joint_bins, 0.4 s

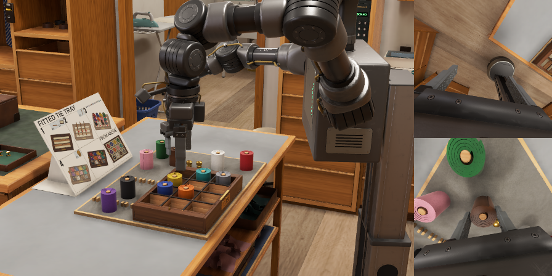R joints 86 42 -123 53 -58 18 -22, 585 -518 73, 0 0 -100, -77 -63 0, 53. L joints -22 136 22 103 -72 39 128, 449 473 444, 0 0 -100, 0 -100 0, 110. Torso joints 873. Base. Camera 328 1629 894, 6 -94 -34, -100 -6 0

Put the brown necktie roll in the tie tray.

143 136 131 147 115 122 132 102 129 128 128 128 128 128 128 255 128 128 128 128
